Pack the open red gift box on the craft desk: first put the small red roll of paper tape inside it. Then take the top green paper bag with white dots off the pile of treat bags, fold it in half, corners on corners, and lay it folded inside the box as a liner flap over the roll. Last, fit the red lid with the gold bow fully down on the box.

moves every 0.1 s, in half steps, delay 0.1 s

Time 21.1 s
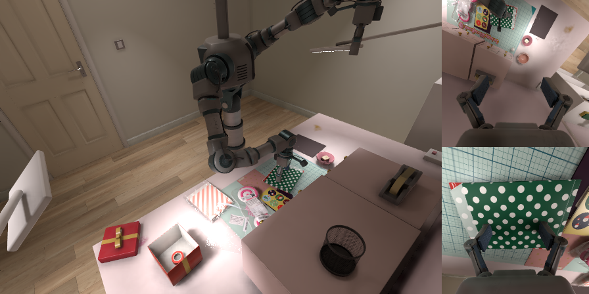C537 R563696448499600498442498418087e491638415 L612553449500600500548500588096e593529521

R498500501
hold
hold
hold
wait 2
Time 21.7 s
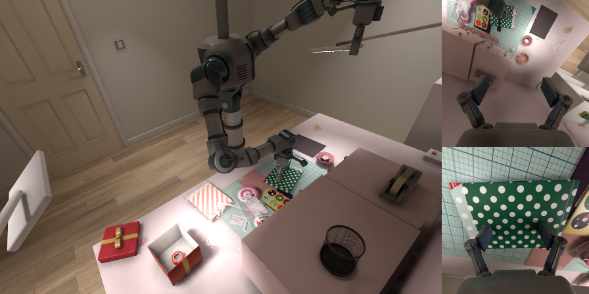C537 R563695447499600498442498418086e491638415 L612553449500600500548500588096e593529521

R497494503e499504506
R497486503
R497488503500500500490
R495492505500500500510
R495502505
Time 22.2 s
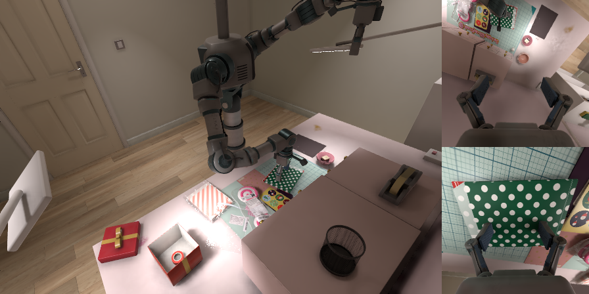C537 R563694448499600498442498418083e490638415 L612553449500600500548500588096e593529521

R497508503500500500509
hold
hold
hold
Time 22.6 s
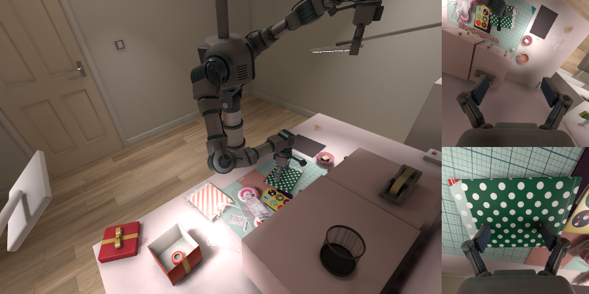C537 R562695448499600499442498418087e490638415 L612553449500600500548500588096e593529521

hold
R500500502500500500496
R500500502500500500490
R500498502
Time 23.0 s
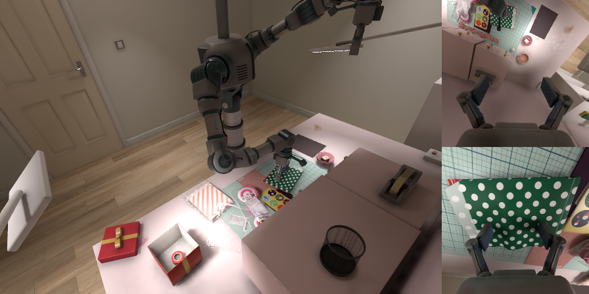C537 R562695448499600498442498418084e490638415 L612553449500600500548500588096e593529521

hold
hold
R498502501500500500504
R498504501500500500509
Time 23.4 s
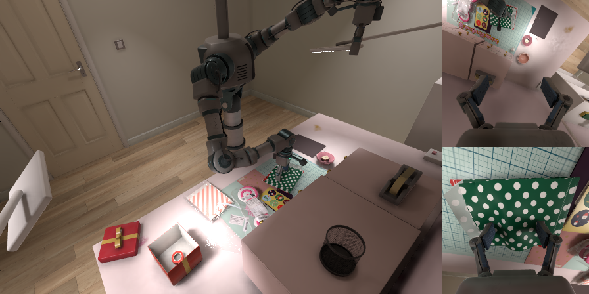C537 R562695448499600498442498418078e490638415 L612553449500600500548500588096e593529521

R498506501
R499502504500500500504
R499502504
R500500502
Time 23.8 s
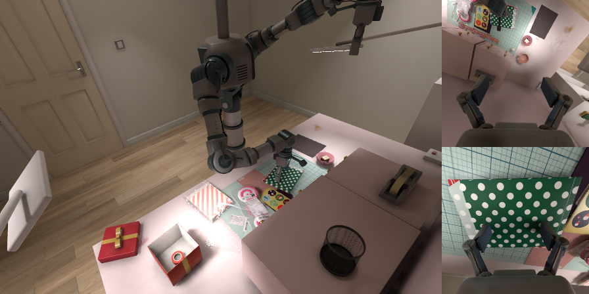C537 R562696448499600499442498418091e490638415 L612553449500600500548500588096e593529521

R498494501
R500488502498500500494
R502482500
R504480499
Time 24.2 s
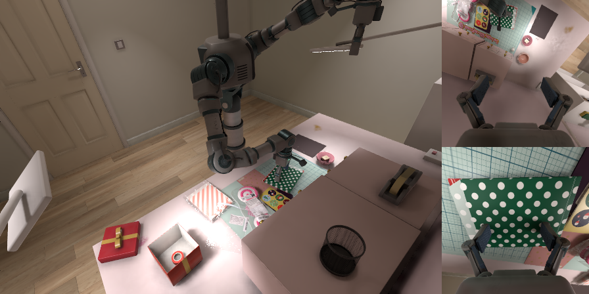C537 R562695448499600498442498418088e490638415 L612553449500600500548500588096e593529521

R502486500
hold
hold
R500496502
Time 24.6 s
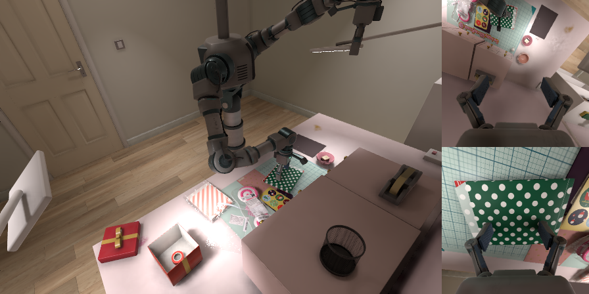C537 R562693448499600498442498418085e491637414 L612553449500600500548500588096e593529521

R500498502
R501506504
R501514504
R501512504
R500506502500500500497
